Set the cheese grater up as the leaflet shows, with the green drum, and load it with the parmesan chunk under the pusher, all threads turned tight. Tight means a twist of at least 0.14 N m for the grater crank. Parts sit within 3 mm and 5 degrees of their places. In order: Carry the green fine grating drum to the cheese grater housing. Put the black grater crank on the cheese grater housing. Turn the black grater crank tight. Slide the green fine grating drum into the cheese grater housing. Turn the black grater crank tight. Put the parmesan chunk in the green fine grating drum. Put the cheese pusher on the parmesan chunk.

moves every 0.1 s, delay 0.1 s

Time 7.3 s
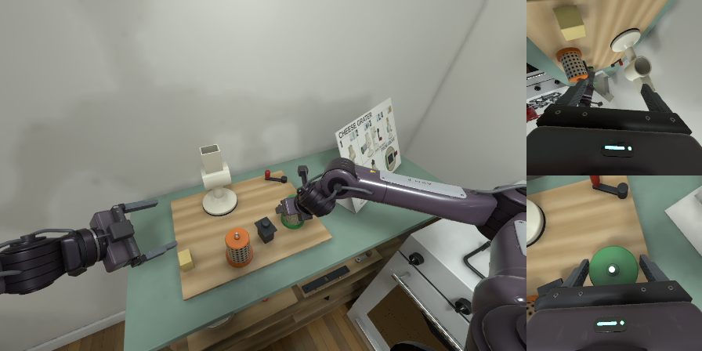C542 R525636364486582556597500524092e606569302 L442605327555547569448455572102e395610216

R500499499500500500460
R500499499500500500460
R500499499500500500460
R500499499500500500490
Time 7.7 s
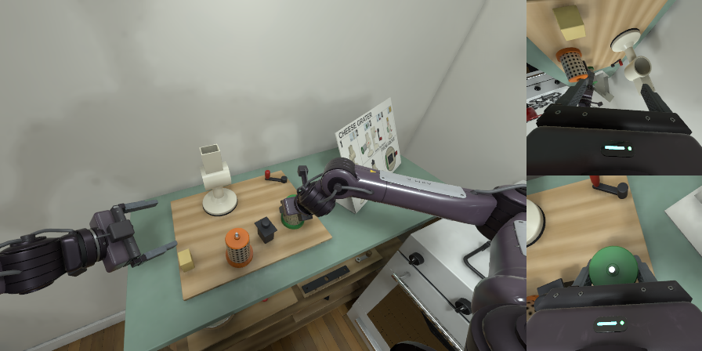C542 R525636364486582556597500524064e606569302 L442605327555547569448455572102e395610216

R500497499500500500490 L501499499
R500487499500500500490 L506499503
R498474498500500501500 L513499508
R492462497499499504500e498487505 L519500513
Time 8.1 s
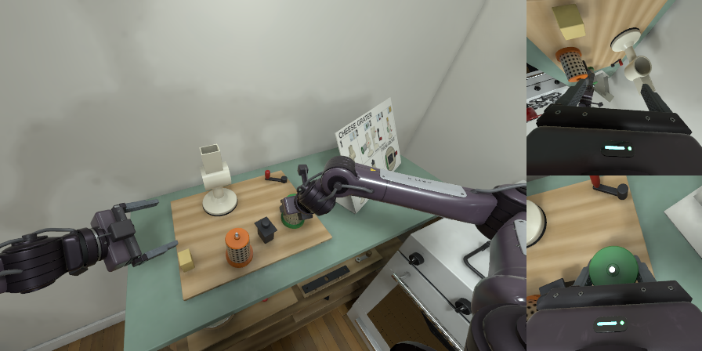C542 R525634364486582555597500524064e606568302 L443605328555547569448455572102e395610217

R484453496497499509500 L523499515
R473450494495498515500 L523499515
R462450491493497521500 L520499513
R456451489492497525500 L516499509
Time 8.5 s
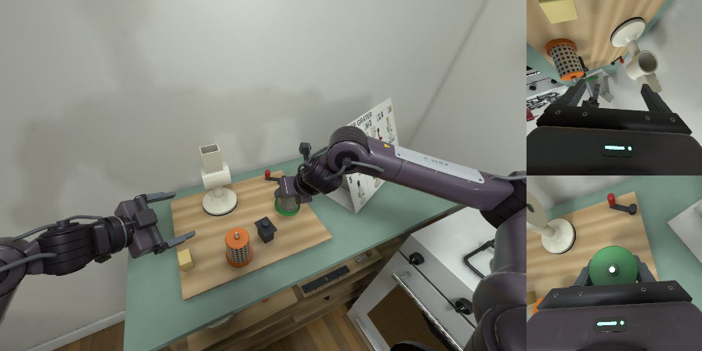C542 R517615363474582552596514526064e605563303 L452605335555547569448455572102e398611226

R452455489491497527500 L512499506
R446468488490496530500 L508499504
R443484487490496533500 L505499503
R445502488490496532500
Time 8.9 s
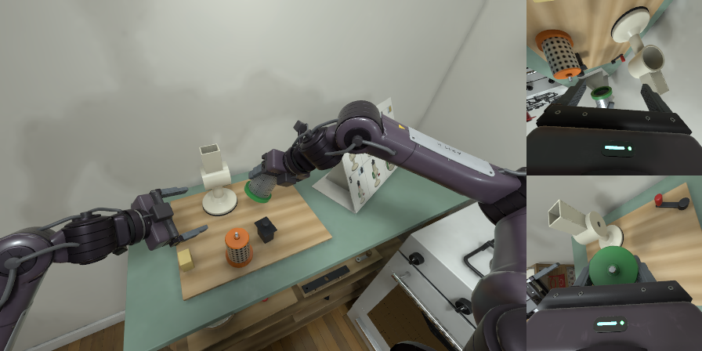C542 R497597358441571539581553525064e605563304 L458605338555547569448455572102e400612231

R452514489491497529500e496526497
R463517491493498524500
R474514493495499517500
R484510495497499511500 L500499498
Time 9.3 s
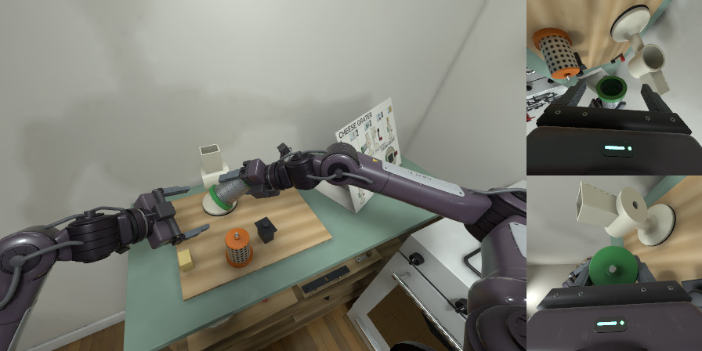C542 R476601354415544527550585519064e603573302 L458605339555547569448455572102e401612231

R490507496498500507500
R495503498499500504500
hold
R500499499
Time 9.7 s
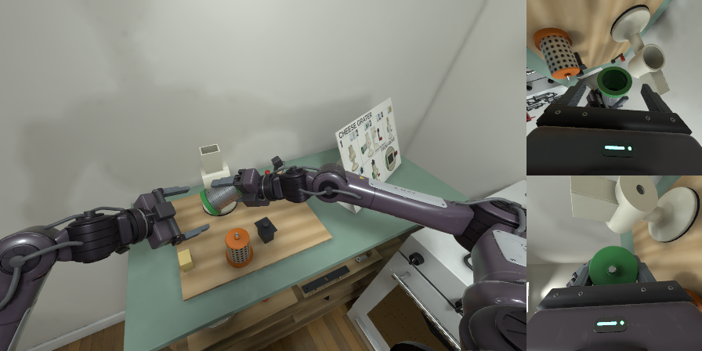C542 R471604353410535525539591516064e602578302 L458605339555547569448455572102e401612231

hold
hold
L506503506
L511508514
L512509516500499500500
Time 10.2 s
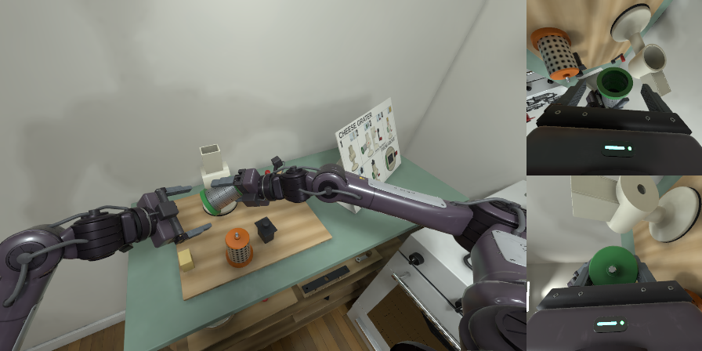C542 R471604353410535525539591516064e602578302 L460606341555547569448455573102e401613233

L511508513
L509506509
R500499498 L505504505
L502501502
